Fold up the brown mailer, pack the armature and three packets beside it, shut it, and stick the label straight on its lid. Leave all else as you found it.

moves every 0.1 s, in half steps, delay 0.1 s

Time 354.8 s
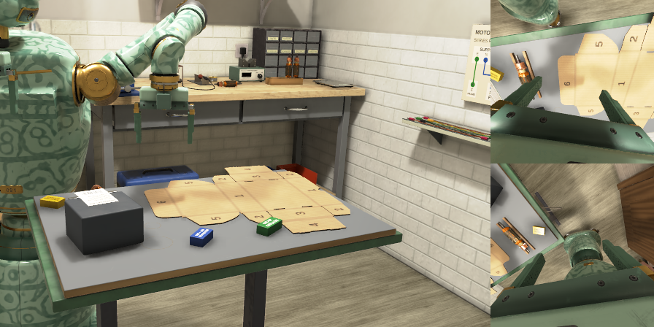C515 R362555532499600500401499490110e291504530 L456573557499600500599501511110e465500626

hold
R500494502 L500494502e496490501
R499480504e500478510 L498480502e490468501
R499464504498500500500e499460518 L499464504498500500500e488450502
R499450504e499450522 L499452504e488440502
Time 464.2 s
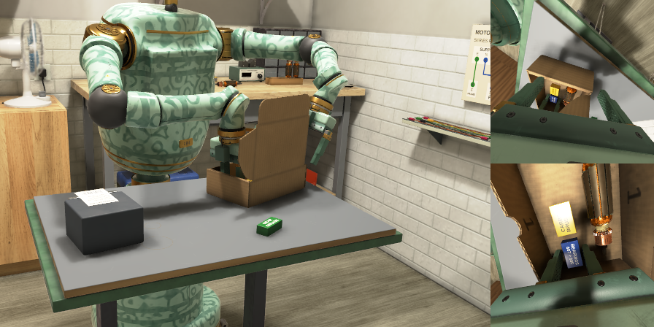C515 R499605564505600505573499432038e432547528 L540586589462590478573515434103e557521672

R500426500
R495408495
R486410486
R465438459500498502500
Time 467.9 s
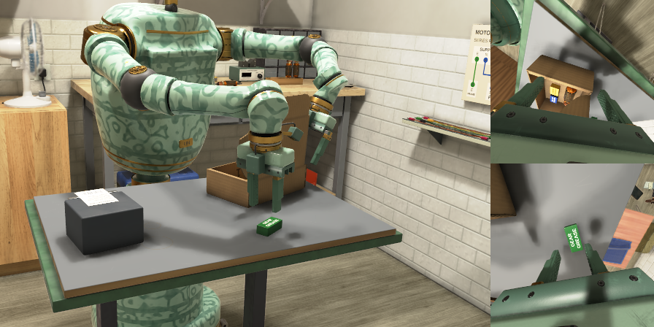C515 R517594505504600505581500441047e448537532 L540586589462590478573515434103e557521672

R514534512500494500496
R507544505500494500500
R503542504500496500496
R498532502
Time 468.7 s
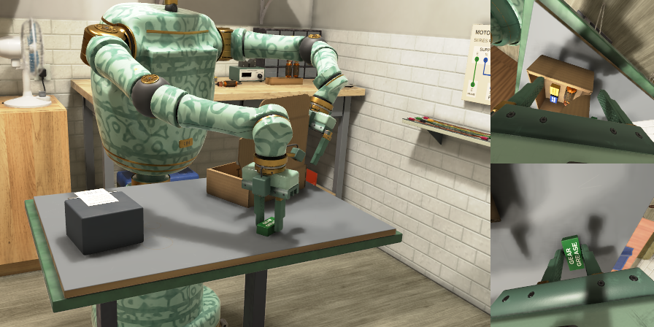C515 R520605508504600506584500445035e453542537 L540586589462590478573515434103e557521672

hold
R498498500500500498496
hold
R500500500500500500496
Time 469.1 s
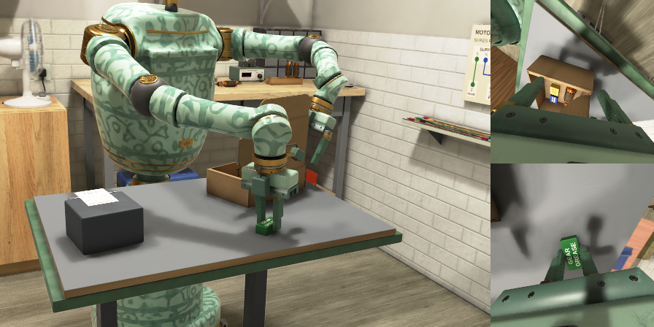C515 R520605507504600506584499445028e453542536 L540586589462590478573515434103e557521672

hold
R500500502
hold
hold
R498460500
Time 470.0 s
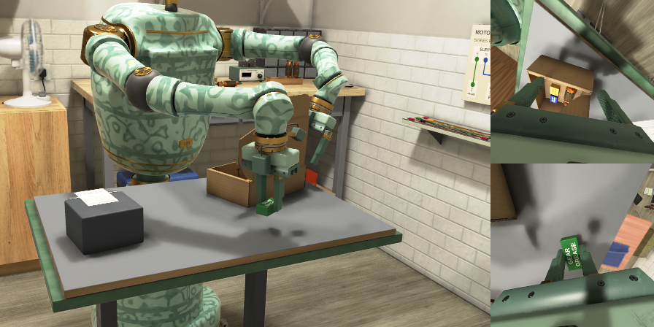C515 R519591508505600505583499445027e450537533 L540586589462590478573515434103e557521672

R414466505
R394490506502504502500
R390500509502504502500
R394504524502504502500
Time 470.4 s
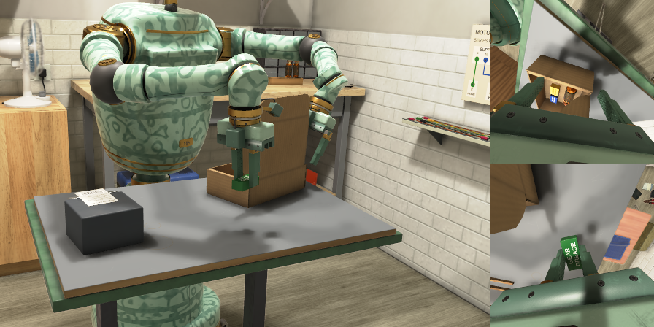C515 R503582508505600505582499442027e431534524 L540586589462590478573515434103e557521672

R401504541502504502500
R414502562502504502500
R429500580502504502500
R451500592
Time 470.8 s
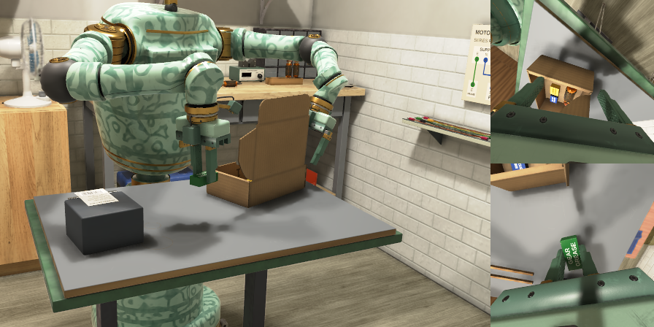C515 R482582517505600505580499440027e408533521 L540586589462590478573515434103e557521672

R478500598502504502500
R518500594502504500500
R554500589500504500500
R570500587500504500500
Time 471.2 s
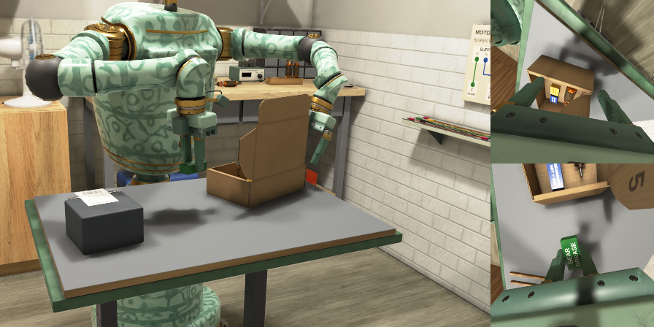C515 R479582539505600505578499437027e409533521 L540586589462590478573515434103e557521672

R572498586502504500500
R569498585502504500500
R569500585
R569500585500504498500
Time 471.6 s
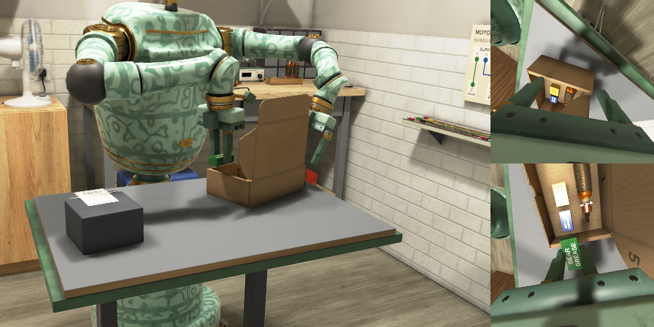C515 R493582556504600505576500435027e426534523 L540586589462590478573515434103e557521672

R569498585500504498500
R569498583500504498500
R567502581
R559524572502502500500
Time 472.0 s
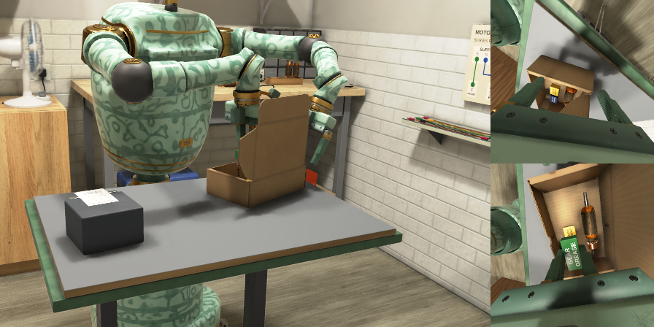C515 R509583574504600504574500433027e447533531 L540586589462590478573515434103e557521672

R547552556
R525582531e519566532
R507594509
R498572498
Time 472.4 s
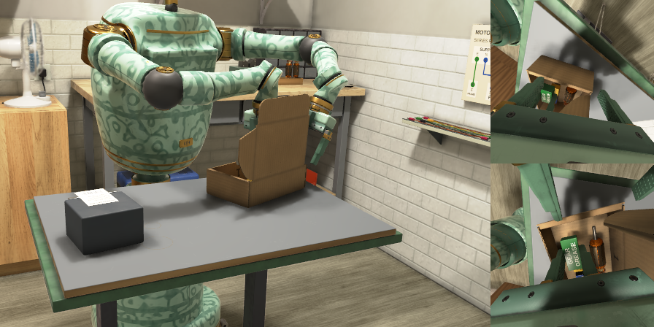C515 R519593586504600505574500432027e459540540 L540586589462590478573515434103e557521672

R498540498500500498510
R498518498
hold
hold
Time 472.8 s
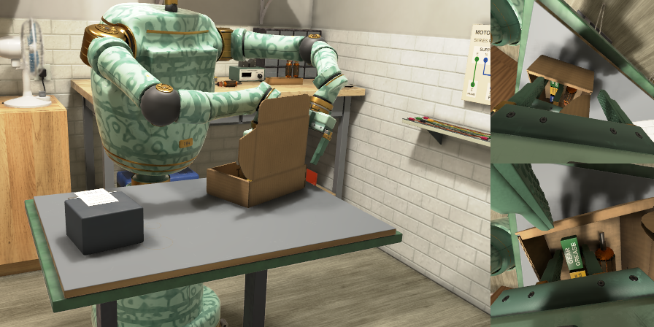C515 R519604586505600505573500432037e457548542 L540586589462590478573515434103e557521672

hold
hold
R500466500
R500430500
R496412499
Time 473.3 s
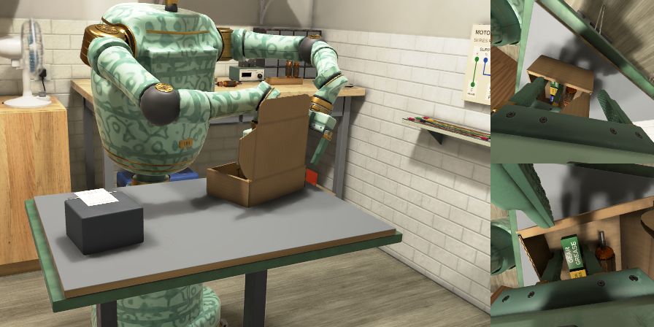C515 R519602586505600505573500432037e457546541 L540586589462590478573515434103e557521672

R488414490502500498500
R468438464509508493500
R448468439518516485463 L498500498
R440484424523518480500 L489508496
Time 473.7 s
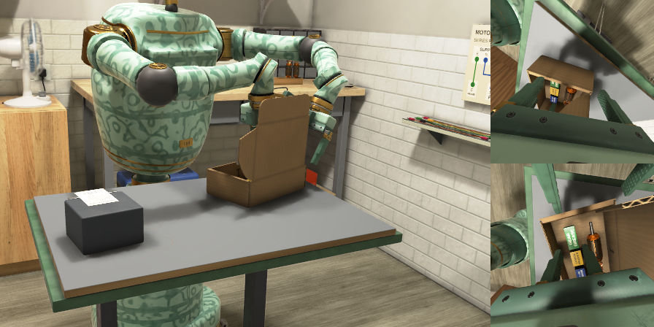C515 R516585582508599507572499430037e454536535 L540586590462590478573515434103e557521672

R438490422523518480500e361532452 L483516493
R438494424524518482500 L487522496
R438494424524518482500 L496524501
R438494424521518481500 L500524502
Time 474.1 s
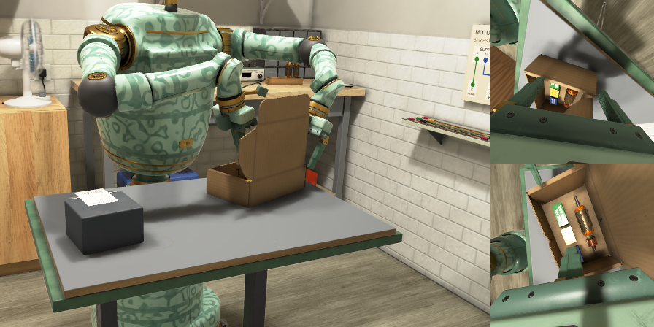C515 R503582566525594522561503421000e424541524 L538590588462590478573515434103e557523671

R440494426521518481500 L500524502
R446492421523518480500 L500524502
R459490417523518480500 L500524502499500496489
R493486416521518481500 L498524502
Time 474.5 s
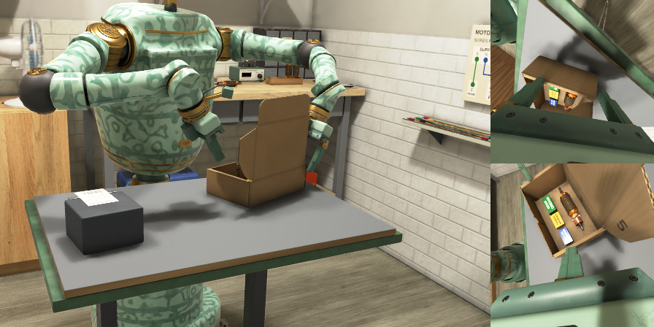C515 R489580549542584533550508414000e395539524 L538591588459589478573517434103e556525670

R528484417521518481500
R553486425523520480500
R568492441523520480500
R574496483521518481500
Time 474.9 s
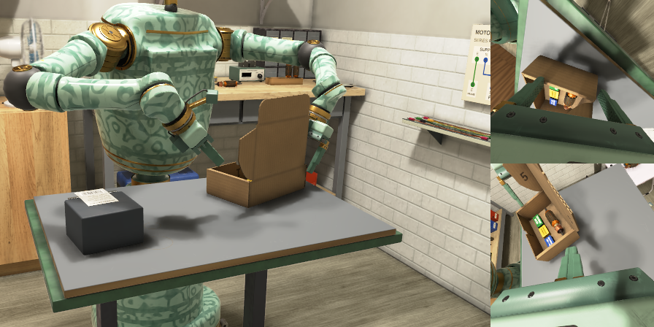C515 R493577531560570539539517410000e390540525 L538591588458588478573518434103e557526670

R570502522519516481528
R533506531510504486500
R492504528497490492540
R484504527491482493525 L500524502499500492504
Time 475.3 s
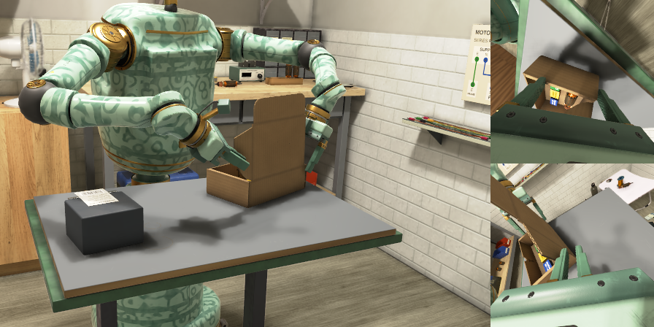C515 R505577531572556542534524409027e396546526 L537591588458588478573518434098e557525670

R495504531489478494517
R514500536489476494500
R530496538491478493500
R542498540491478491500
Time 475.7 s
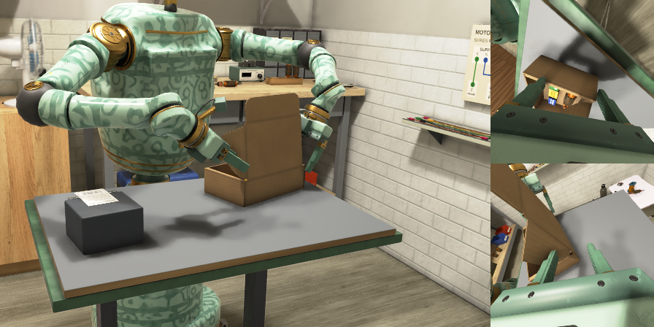C515 R503578536568556547548515413056e396547526 L537591588459588478573518434097e557525670

R549498541489478492492e555514500
R548496535489480494500e555510500
R541496530491482493474e549510501
R530498522493486495500
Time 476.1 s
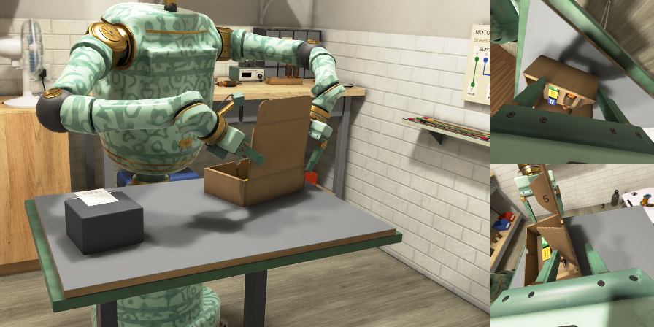C515 R512577544563556554562505422048e407551526 L537591588459588478573518434096e556525670

R520500515495490497500
R511500508497494496500
hold
hold
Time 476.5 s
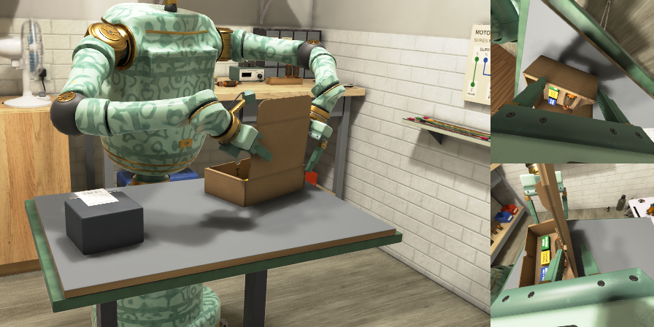C515 R517577547560556557569500427031e412552527 L537591589459588478573518434096e557525670

R502500500500500500469
hold
hold
L500524502499502492500
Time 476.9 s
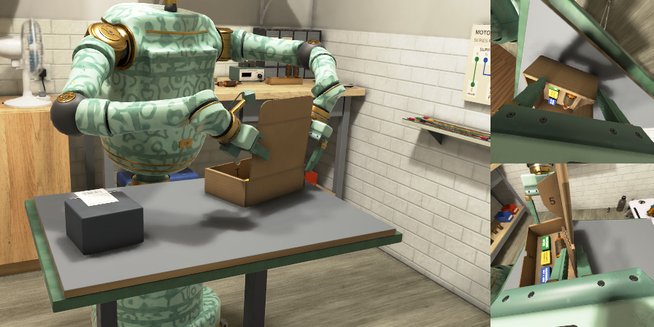C515 R516577548560556558569500428012e413552527 L537591588459588478574518435096e557525670

hold
hold
R509500491498508498520
hold
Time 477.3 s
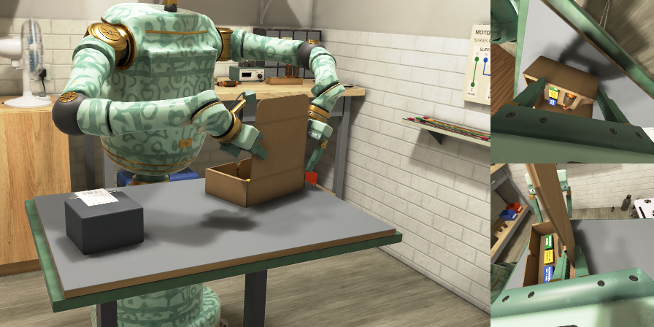C515 R516577549557556560571501430010e414552527 L537591588459589478574517435096e557525670

hold
hold
R489502492500506498520
R467502483
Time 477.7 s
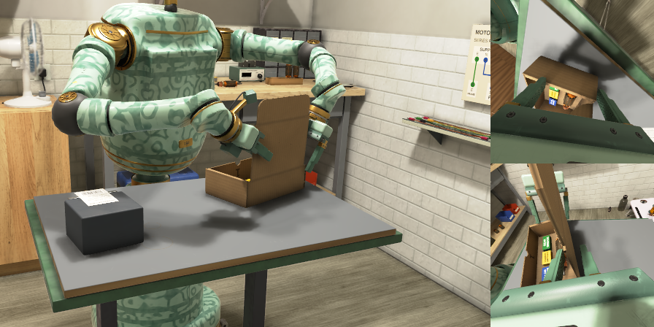C515 R517576548559556558569500428030e413552527 L537591588459588478573518434096e557525670

R447500472500504500500
R437500459
R446484462494500501500
R466452473484500500500
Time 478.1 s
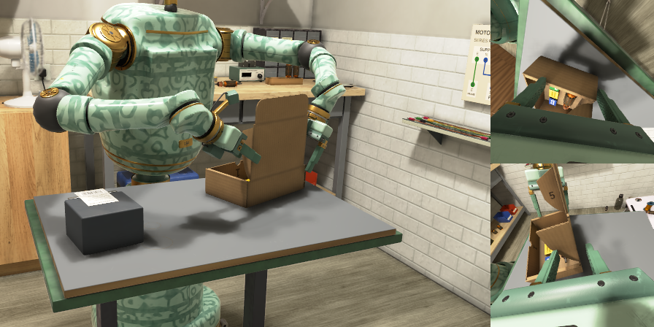C515 R505576540562556555567500426050e400548526 L537591588459588478573518434096e557525670

R488424486476500500500
R503408491474500500500
R516406502476500502500
R531412516476500502500
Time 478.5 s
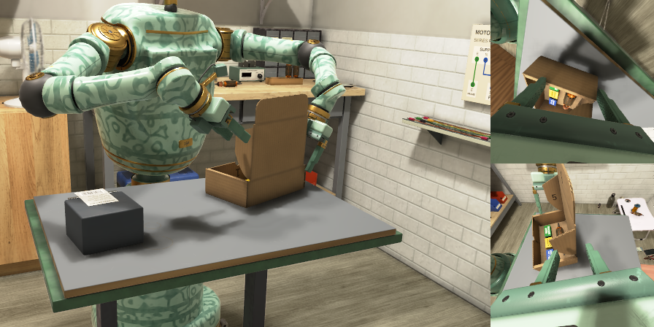C515 R502562537562564546567488427050e398541524 L537591588459588478573517434096e557525670

R548434535474500500500
R563464555474502500500
R571486568476502500500
R572494572476502500500
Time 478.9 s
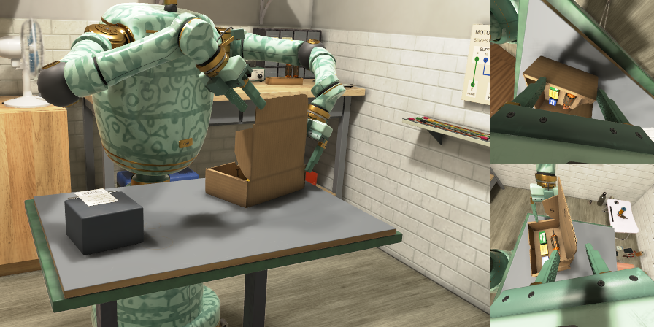C515 R511547545562572532567474430050e411535522 L537591588459589478573517434096e557525670

R572496574476500500500
R572496574476500500500
R562500563480502499476
R550506547
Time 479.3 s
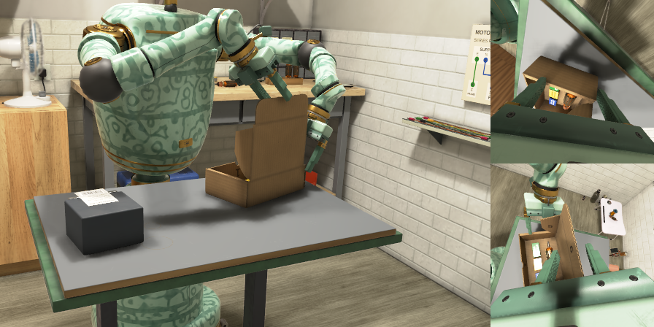C515 R527546561562577518566462436050e432532524 L537591588459588478573518434096e557525670

R530508528
R514506510
hold
hold
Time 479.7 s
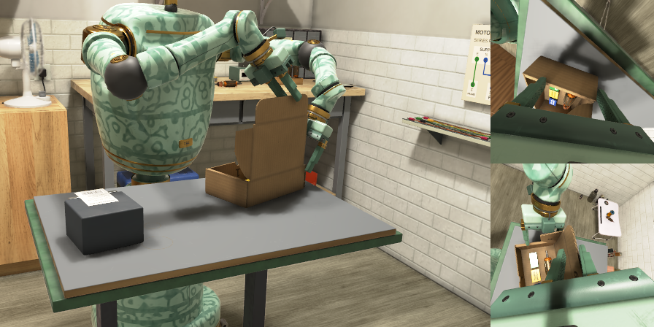C515 R534547568562577514566458437026e442532528 L537591588459588478573518434096e557525670

R500500500500500500474
hold
hold
hold
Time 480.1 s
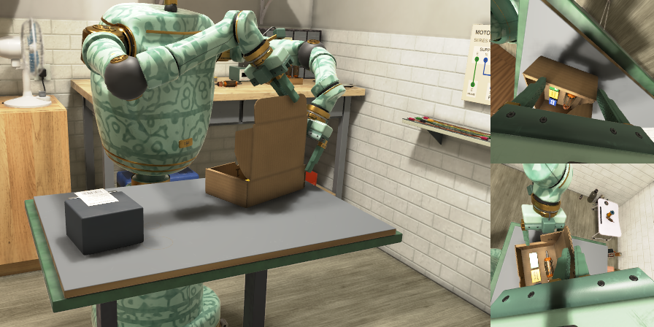C515 R534547568562577514566459437005e442532528 L537591588459588478573517434096e557525670

R505502495493500491500
R505510495483500478500
R507514493475502471500
R511516490473502470500
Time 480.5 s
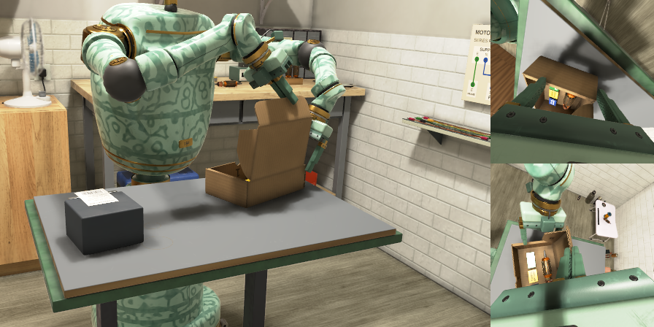C515 R534548568566574510564451440002e440534527 L537591588459588478574517434096e557525670

R512518488473500472500
R512520486473500472500
R514522486473502472500
R514522486473502472500
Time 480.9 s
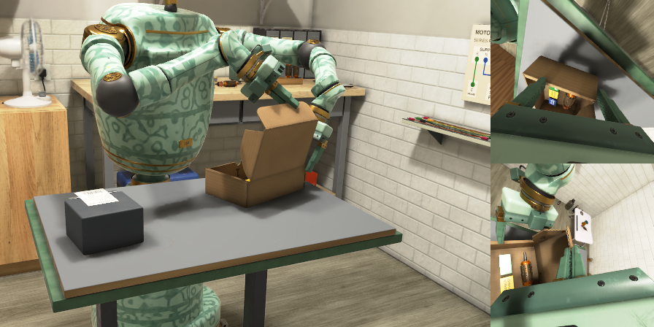C515 R536552566583556495548425455002e435545528 L537591588459588478574517435096e557525670

R514524484473502472500
R514524484473502472500
R512524486474502474500
R508520489474502474500
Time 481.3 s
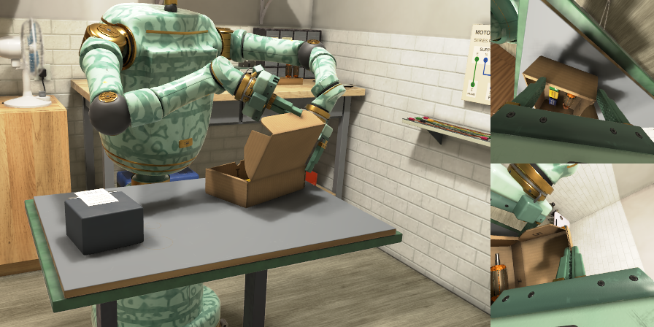C515 R539556564592537487532410469002e431553530 L537591588459588478573517434096e557525670

R494506501
R475482520507502507500
R459468537522502523512
R449466548526502526500e523464490
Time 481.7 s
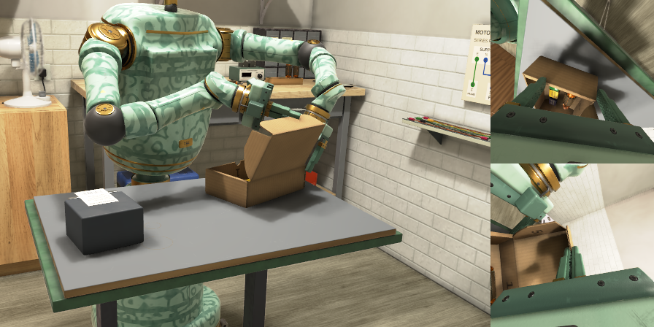C515 R537556566595529484525406477002e429557532 L537591588459588478574517435096e557525670

R450462556526500526500
R456454559526500526500
R480444541526500526514
R515430508524500527500
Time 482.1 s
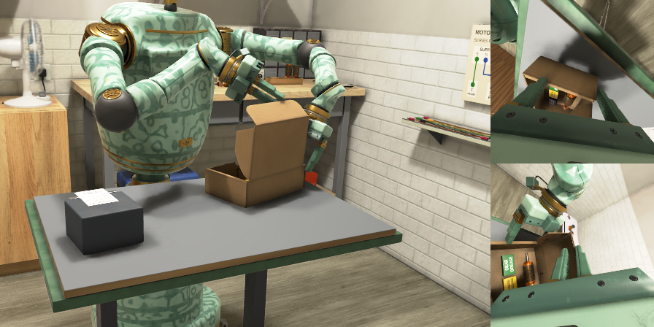C515 R526547578587549491542419459014e437549531 L537591588459589478573517434095e556525670

R543444479522498523514
R561486462515498516500
R553512464507500509500
R527512480
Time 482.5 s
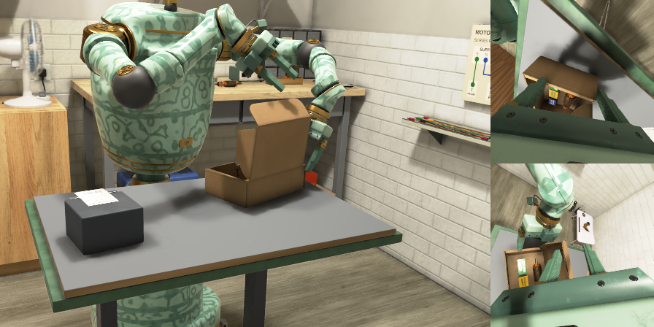C515 R533538575577564500555434448042e445537531 L537591588459588478573517434095e556525670

hold
hold
hold
hold
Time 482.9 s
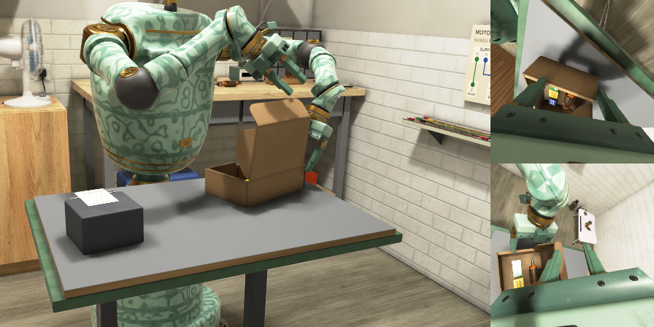C515 R537539572576565501555435447042e446538531 L537591588459588478573517434095e556525670

R502502500
R504502497
hold
R502502500
R500502500502500500500
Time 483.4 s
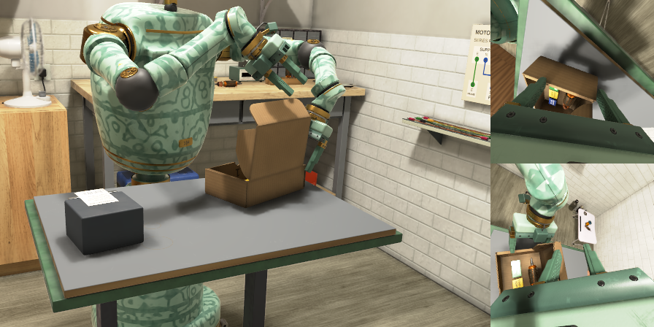C515 R537539572576565500555435447042e446538531 L537591588459588478573517434095e556525670

hold
R508514501
R521540503
R512548512
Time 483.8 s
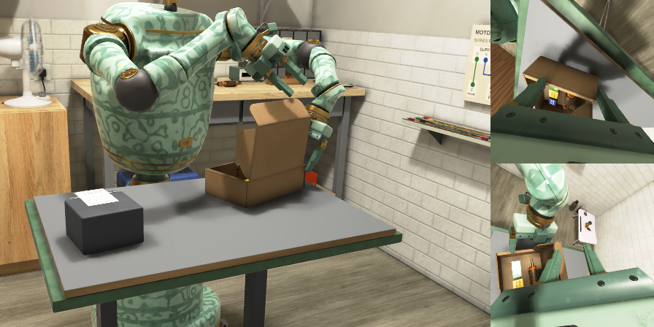C515 R537541572576565501555436447042e446539532 L537591588459589478573517434095e556525670

R486536528
R465524538
R458522541
R456534543
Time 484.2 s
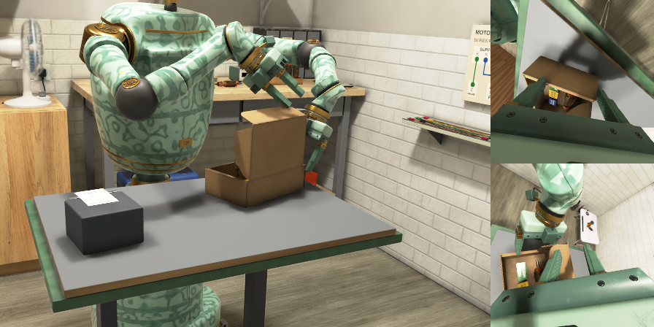C515 R535548578576564501555436447042e446544533 L537591588459589478573517434095e556525670

R451554550
R456566545
R470568531503500504500
R486564516505500505500e482544513
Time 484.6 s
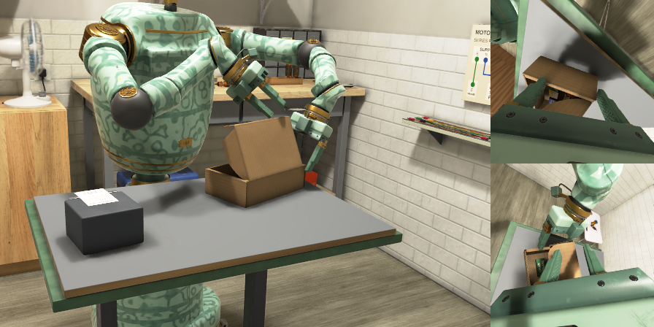C515 R525558587577564501555435447042e442550534 L537591588459589478573517434095e556525670

R495558507507500509500e483538511
R497564505512500514500e483530507
R493578507519500521500
R493580507522500525500
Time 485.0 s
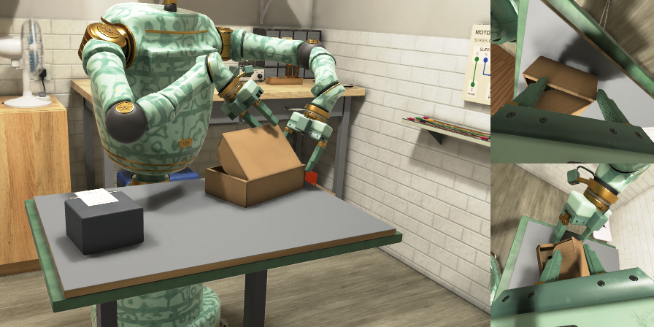C515 R521571591572569505559443443042e439558536 L537591588459589478573517434095e557525670

R496566503522500525500
R491544507517500518500
R478526517
R475522522500502502500
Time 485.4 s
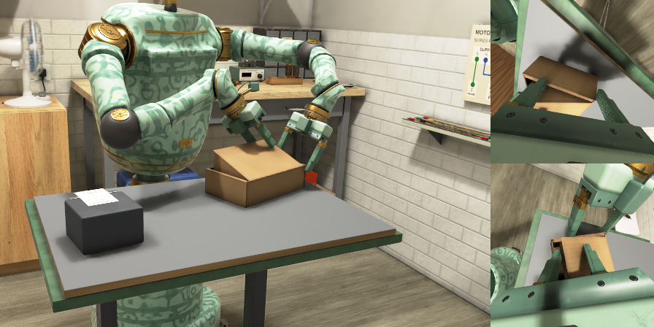C515 R519584593560578517567462436044e436562537 L537591588459588477574517434095e557525670

R482532517
R493536507 L500522502499502492510
R498534502 L500522502499502492509
R500522498
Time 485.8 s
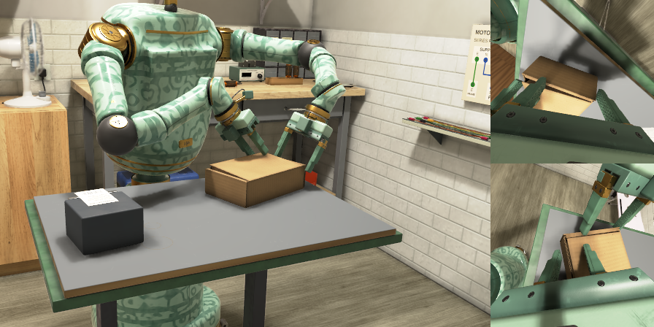C515 R515590597560578517567463436042e433566538 L538592588459589478573517434105e557525670

R500510498
hold
hold
hold
hold
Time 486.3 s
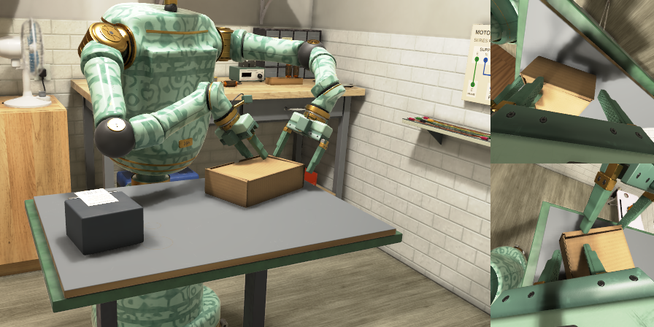C515 R515592597561578516567461436043e432567539 L537592588459589478573517434104e557525670

R492476487 L500486502
R481446470 L500454502
R471444444 L502442498497500494500
R463466417500500500488 L498456500
